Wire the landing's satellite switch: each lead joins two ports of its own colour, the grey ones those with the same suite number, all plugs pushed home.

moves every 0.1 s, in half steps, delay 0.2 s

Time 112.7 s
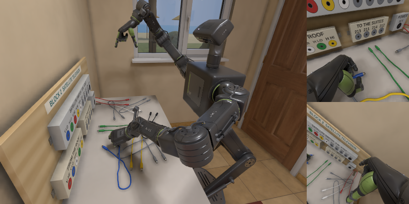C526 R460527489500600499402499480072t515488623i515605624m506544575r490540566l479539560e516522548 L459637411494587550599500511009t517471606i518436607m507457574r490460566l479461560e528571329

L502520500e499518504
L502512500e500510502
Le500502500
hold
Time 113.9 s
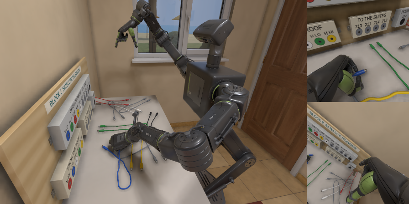C526 R461526489499600499402499480072t515488623i515605624m506544575r490540566l479539560e516522548 L459642411494587550599500512003t518467606i518440608m507457574r490460566l479461560e528575330

Lt500500499i500503499
Lt501492496i502510495m500500498r500499498l500499498
Lt501485492i503516491m500500497r500500497l500500497
Lt502482490i504517489m500500497l501500497
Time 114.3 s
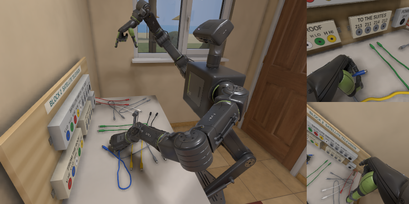C526 R460527489500600499402499480072t515488623i515605624m506544575r490540566l479539560e516522548 L459642411494587550599500512001t518466606i519443607m507457573r490460565l479461559e528575330

Lm500500497r500500497l501500497
Lt502482490m500500497r500500497
Lm500500497l500500498
Li504517490m500500497r500500497l500500498
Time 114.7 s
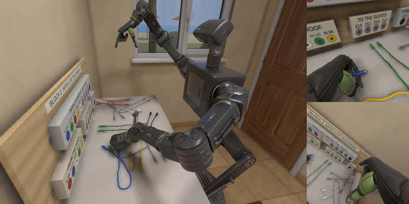C526 R460527489500600499402499480072t515488623i515605624m506544575r490540566l479539560e516522548 L459642411494587550599500512000t518465606i519444607m507456569r490460562l479461556e528575330

hold
Lm500500497r500499497l500499498
hold
hold
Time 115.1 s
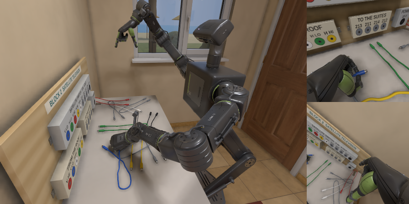C526 R460526489499600499402499480072t515488623i515605624m506544575r490540566l479539560e516522548 L459642411494587550599500512000t518465606i519444608m507456566r491460558l479460553e528575330

Li504517489m500499498r499499498l500499498
hold
hold
Lr500498499l500499499
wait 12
L502474498500496498500
L501446494501490496500
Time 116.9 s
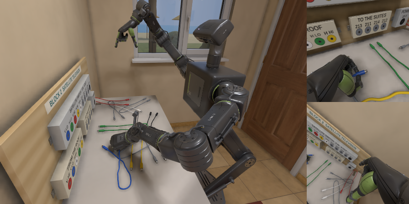C526 R460527489500600499402499480072t515488623i515605624m506544575r490540566l479539560e516522548 L459642410494587550599500512000t518465606i519444608m507455563r490457556l478458550e528575330

L499428485502474492500t502484491i504516490m500499499
L501428476505458487500t501488494i502512493e501462496
L502434470506450483500t501491495i502509495e498458498
L499442463508448483500t501489494i502511493
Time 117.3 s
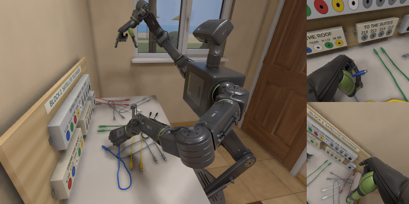C526 R460526489500600499402499480072t515488623i515605624m506544575r490540566l479539560e516522548 L458627406489586550593492535001t518465606i521444608m507455562r490457556l478458550e529567328

L499454457509448486500t502487492i499512492
L496466448511448486500t503485491i501514491
L496476440511450486500t503486492i501513492
L495484436513450488500t502488494i501511494e512490490
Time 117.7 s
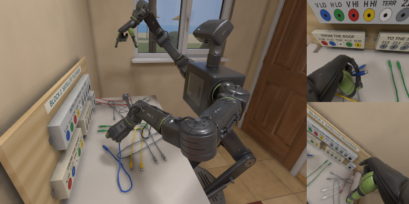C526 R460527489500600499402499480072t515488623i515605624m506544575r490540566l479539560e516522548 L457619398480584550574480564001t517465606i519444608m507454562r490457556l478458550e530562327

L496492432515448489500t501492496i501508496e515492489
L494498429514448491500e515496489
L494498429516448493500
L495496427516448493500t501491496
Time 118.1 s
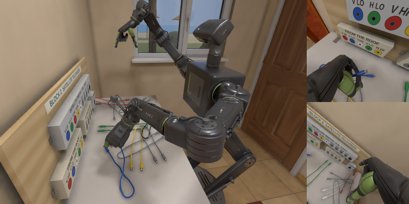C526 R460527489500600499402499480072t515488623i515605624m506544575r490540566l479539560e516522548 L455617383468581548542467584001t518466606i518444608m507454562r490457556l478458550e533561325

L495498427515448495500
L492498429517448497500
L486504432516452499500
L477512436514458501500
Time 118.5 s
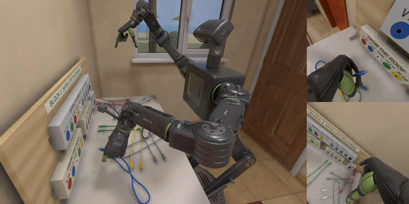C526 R460526489500600499402499480072t515488623i515605624m506544575r490540566l479539560e516522548 L452617367452577542505454589001t518466606i518444608m507454562r490457556l478458550e537563322

L465522454510470502500
L457528473504484501500e476512517
L457528483t502490495i502509495e469508522
L461526490500498502500t502488494i502510494e476510519
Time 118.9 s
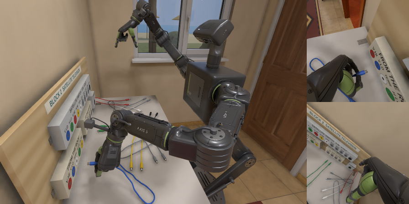C526 R461526488499600499402499480072t515488623i515605624m506544575r490540566l479539560e516522548 L444622356443574536485447583001t518466606i518444608m507454562r490457556l478458550e535566324

L478514496t502489495
Lt501491496i501508496
hold
hold
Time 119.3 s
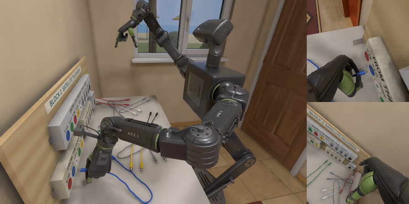C526 R460526489499600499402499480072t515488623i515605624m506544575r490540566l479539560e516522548 L439625354442573536484447583001t518466606i519444608m507454562r490457556l478458550e531567326

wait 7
L502498500
hold
hold
hold
hold
hold
hold
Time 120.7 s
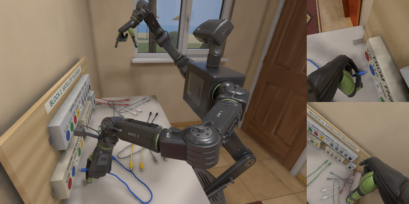C526 R460526489500600499402499480072t515488623i515605624m506544575r490540566l479539560e516522548 L439625354442573535484447583001t518466606i518444608m507454562r490457556l478458550e531567326

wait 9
L494496499500500498500
L486496499
L486494499500500498500
L488496498500502498500
L488496498
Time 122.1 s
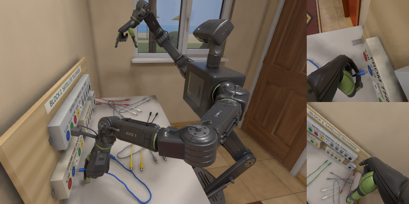C526 R460527489500600499402499480072t515488623i515605624m506544575r490540566l479539560e516522548 L436625354443574536484447583001t518466606i518444608m507454562r490457556l478458550e529567328

L490496498
L494496499
L492494498t503490495i502509495
L492494498t503488494i502511494
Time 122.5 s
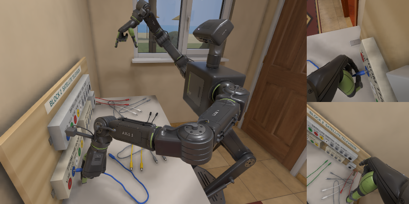C526 R461526489499600499402499480072t515488623i515605624m506544575r490540566l479539560e516522548 L434625354444574536484447583001t517465606i518444608m507454562r490457556l478458550e528567329

Lt504486493i503512493
Lt504485492i503514492
Lt504483490i503515490
Lt504481489i504517489
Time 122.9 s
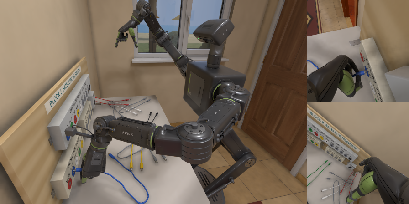C526 R461526489499600499402499480072t515488623i515605624m506544575r490540566l479539560e516522548 L434625354444574536484447583001t517465606i518444608m507454562r490457556l478458550e528567330

hold
hold
hold
hold
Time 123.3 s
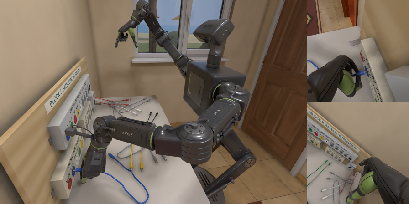C526 R461526489499600499402499480072t515488623i515605624m506544575r490540566l479539560e516522548 L434625354444574536484447583001t517465606i519444608m507454562r490457556l478458550e528567330

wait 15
Lt506482490
hold
hold
hold
hold
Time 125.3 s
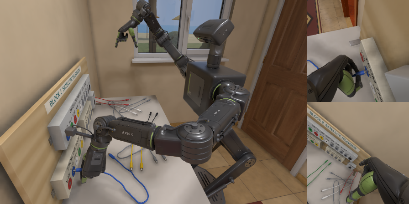C526 R461526489499600499402499480072t515488623i515605624m506544575r490540566l479539560e516522548 L434625354444574536484447583001t517465606i519444608m507454562r490457556l478458550e528567330

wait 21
L500496498
L504496499
L508496502
L512496502
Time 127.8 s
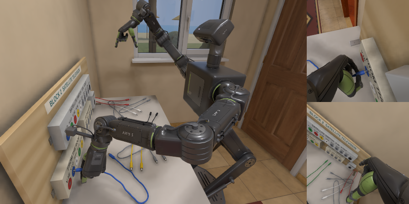C526 R460527489500600499402499480072t515488623i515605624m506544575r490540566l479539560e516522548 L434625354444574536484447583001t519465606i519444608m507454562r490457556l478458550e528567329

Lt503484491i504515490
L506496499t501488494i502511493
Lt501492497i502508496
hold
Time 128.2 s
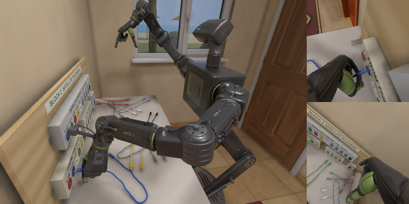C526 R460526489499600499402499480072t515488623i515605624m506544575r490540566l479539560e516522548 L436624354444574536484447583001t520465606i519444608m507454562r490457556l478458550e529567328

L502498500i501508495
Lt501492496i501509494
hold
hold
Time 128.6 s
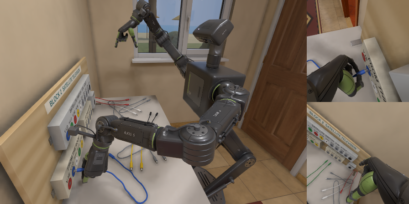C526 R460526489500600499402499480072t515488623i515605624m506544575r490540566l479539560e516522548 L436624354444574536484447583001t520465606i519444608m507454562r490457556l478458550e529567328

hold
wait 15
Lt500492496
hold
hold
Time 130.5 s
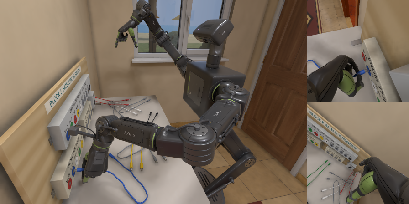C526 R460526489500600499402499480072t515488623i515605624m506544575r490540566l479539560e516522548 L436624354444574536484447583001t520465606i519444608m507454562r490457556l478458550e529567328

hold
hold
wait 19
L504502501500504500500
L504506501500510500500
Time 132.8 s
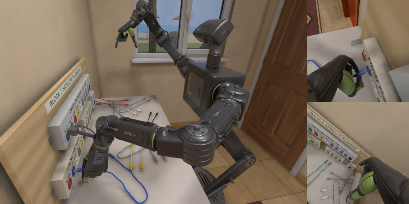C526 R460526489500600499402499480072t515488623i515605624m506544575r490540566l479539560e516522548 L436624354444574536484447583001t520466606i519444608m507454562r490457556l478458550e529567328

L504508499498514500500
L504506499498512500500
Lt499492497
L502498500500502500500
